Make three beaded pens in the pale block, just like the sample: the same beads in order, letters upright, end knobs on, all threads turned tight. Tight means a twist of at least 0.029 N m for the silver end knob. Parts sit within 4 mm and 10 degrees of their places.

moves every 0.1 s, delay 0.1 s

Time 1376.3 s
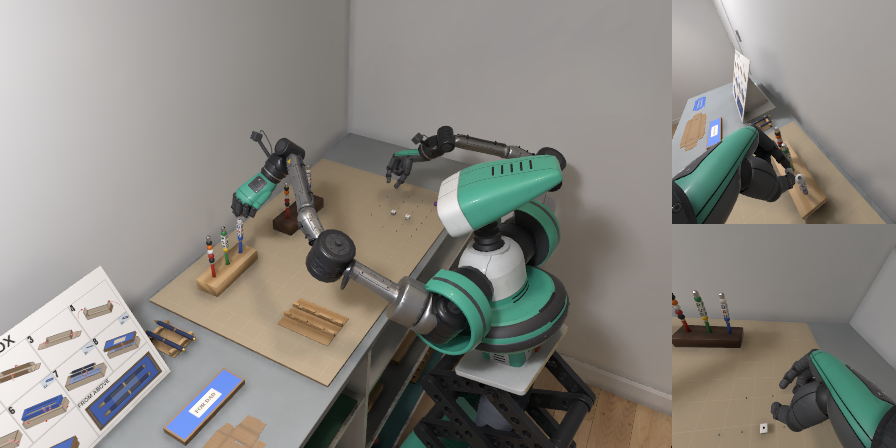C536 R546744646462588472442500581010t515529625i516565625m506543574r490540566l479539559e662725639 L436722574469591526564500577001t515465625i516442626m506456566r490458559l479460554e497707506

hold
Lt502494498m500500501
hold
hold
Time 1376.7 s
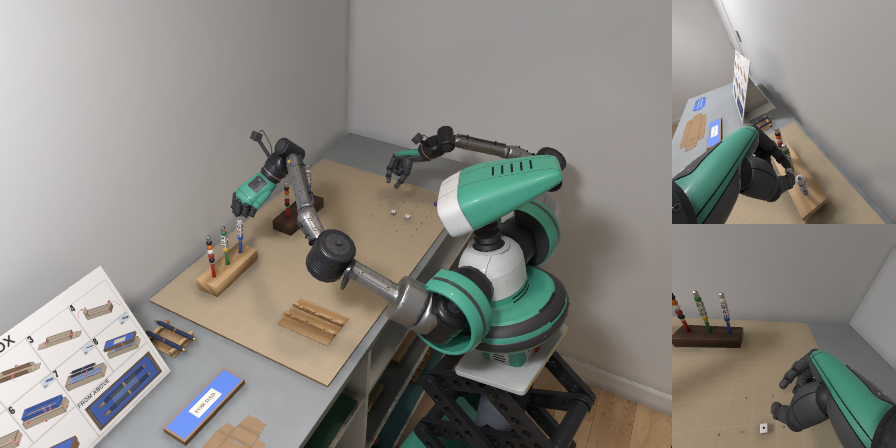C536 R546744646462588472442500581010t515529625i516565625m506543574r490540566l479539559e662725639 L436722574468591526564500577001t515465625i516442626m506456566r490458559l479460554e497707506

R489500493499500502500
R476501485497500504500
R466502479496499505500
R461502476496499506500
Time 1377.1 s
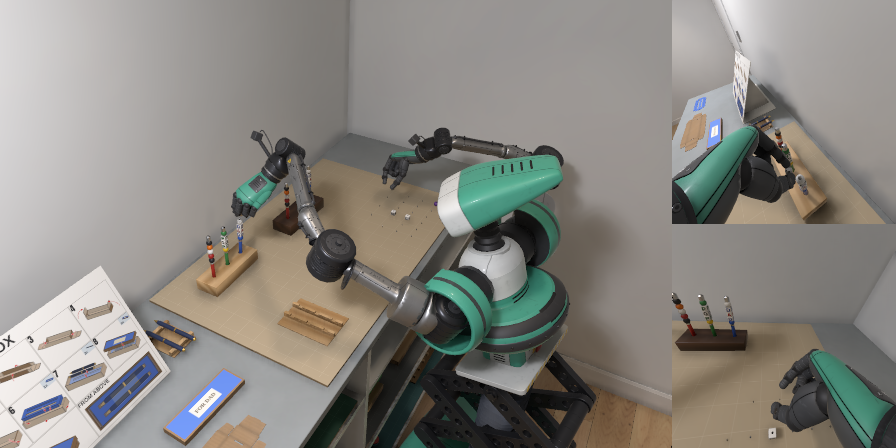C536 R541744643460587471442501581010t515529625i516565625m506543574r490540566l479539559e659723640 L436722574468591526564500577001t516464624i516442626m506456567r490458559l479460554e497707506

R459503474495499507500e471484505
R457503473494499508500
R456501472495499508500
R456503472495499507500
